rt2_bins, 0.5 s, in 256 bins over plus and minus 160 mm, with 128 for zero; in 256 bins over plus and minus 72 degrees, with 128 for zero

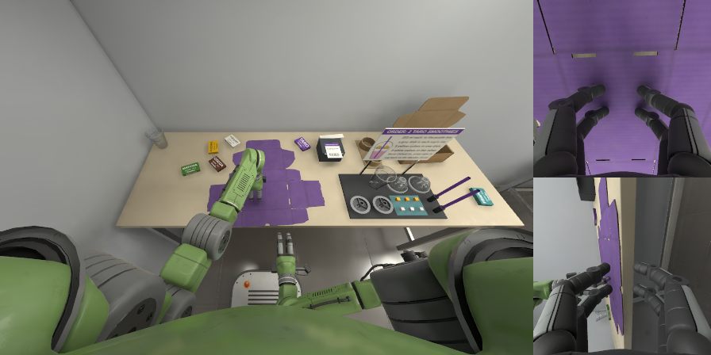R 289 -70 21, 95 0 -33, -33 0 -95, 31, tips 18 -24 147, 18 23 147, -18 23 147, -18 -23 147. L 509 51 18, 0 0 -100, 100 0 0, 44, tips 18 28 147, 18 -32 147, -18 -28 147, -18 28 146. Base. Head 0 57. Camera 102 -1 783, 54 0 -84, 0 -100 0

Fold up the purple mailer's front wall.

0 142 136 130 127 144 129 134 128 121 128 128 135 128 128 135 128 128 121 128 132 128 141 128 128 128 171 128 128 128 128 134 126 128 130 127 128 128 128 128 128 128 128 128
